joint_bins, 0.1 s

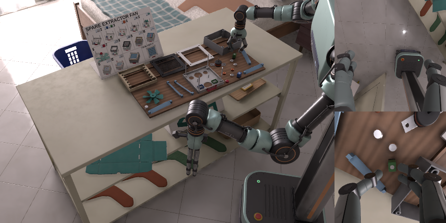R joints 0 50 71 52 -78 -3, 390 -586 76, 0 0 -100, 98 -22 0, 28, tips 0 -23 146, 12 22 147, -12 22 147. L joints 21 14 94 14 -115 91, 512 317 193, 0 0 -100, 0 -100 0, 126, tips 0 75 145, 12 -74 147, -12 -74 147. Torso joints 853. Base. Camera 442 1077 1214, 15 -68 -71, -98 -20 -2

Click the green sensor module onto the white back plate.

129 126 125 126 129 126 57 128 128 128 128 128 128 128 128 128 128 128 128 128 128 128 255 128 128 128 128 128 128 128 128 128 128 128 128 128
